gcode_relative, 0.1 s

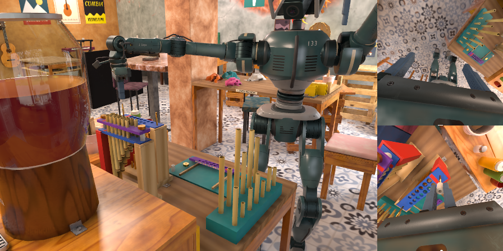R 411 -677 340, 0 0 -100, -77 -63 0, 15. L 492 162 612, 0 0 -100, 0 -100 0, 110. Base. Camera 1423 -69 615, -90 -28 -34, -29 96 -2

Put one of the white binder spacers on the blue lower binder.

T1 G91 G1 X0.1 Y-0.5 Z-5.1 A0.0 B0.0 C0.0 S12.7
